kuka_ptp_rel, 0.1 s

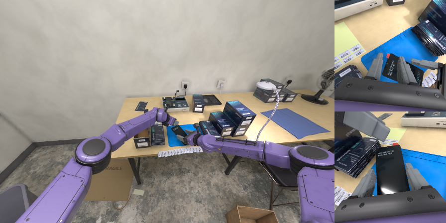R joints 90 53 61 99 -13 16 97, 644 -167 61, 76 47 -45, 53 -85 0, 71. L joints 91 -4 70 41 106 39 -18, 712 -117 118, 45 -54 -71, -72 -69 8, 36. Torso joints 667. Camera 137 -9 648, 80 -8 -60, -10 -100 0

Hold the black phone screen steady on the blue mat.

R: PTP_REL {A1 -1.53, A2 0.54, A3 1.96, A4 -0.78, A5 -0.33, A6 -3.73, A7 0.22}
R: GRIP(65.1)
L: PTP_REL {A1 -0.02, A2 0.05, A3 0.01, A4 0.03, A5 0.00, A6 -0.01, A7 -0.03}
